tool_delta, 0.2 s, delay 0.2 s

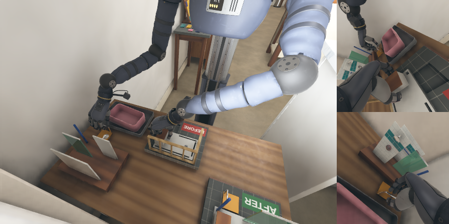R -318 600 469, -14 99 5, -34 0 -94, 17, tips 15 29 124, 21 60 126, 4 62 125, -12 63 122, -27 64 109. L -35 601 414, -3 99 -15, 93 -3 -36, 55, tips 15 -11 124, 23 -81 125, 6 -80 126, -10 -41 58, -22 -42 52. Base. Camera 1487, 0 73 68, 100 1 0

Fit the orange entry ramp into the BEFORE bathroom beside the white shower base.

R500500503500500500485t500507500i500490500m500492500r500492500l500492500 L500500500500500500520t500509500i500490500m501488500r500501505l501502506 B500500500
